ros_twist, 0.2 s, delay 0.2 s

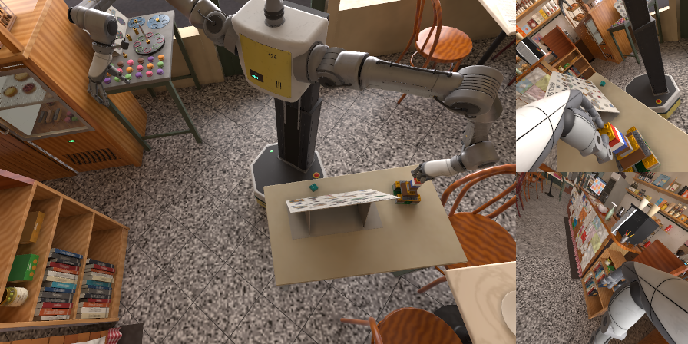R 503 -438 555, 0 0 -100, 100 0 0, 104, tips 9 -10 133, 25 112 135, 6 113 135, -11 113 131. L 18 683 194, 0 0 -100, -53 85 0, 5, tips 17 -36 123, 18 -66 124, 7 -49 68, -11 -47 60. Base. Camera 750 503 1268, -32 -34 -88, -57 81 -11

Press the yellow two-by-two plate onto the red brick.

right_twist: {linear: {x: 0.000, y: -0.002, z: -0.001}, angular: {x: 0.00, y: 0.00, z: 0.00}}
right_gripper: {position: 0.104}
right_thumb: {thumb_x: 0.000, thumb_y: 0.000, thumb_z: 0.000}
right_index: {index_x: 0.000, index_y: 0.000, index_z: 0.000}
right_middle: {middle_x: 0.000, middle_y: 0.000, middle_z: 0.000}
right_ring: {ring_x: 0.000, ring_y: 0.000, ring_z: 0.000}
left_twist: {linear: {x: -0.006, y: 0.003, z: 0.004}, angular: {x: 0.00, y: 0.00, z: 0.00}}
left_gripper: {position: 0.000}
left_thumb: {thumb_x: 0.000, thumb_y: 0.000, thumb_z: 0.000}
left_index: {index_x: 0.000, index_y: 0.000, index_z: 0.000}
left_middle: {middle_x: 0.000, middle_y: 0.000, middle_z: 0.000}
left_ring: {ring_x: 0.000, ring_y: 0.000, ring_z: 0.000}
cmd_vel: {linear: {x: 0.000, y: 0.000}, angular: {z: 0.00}}
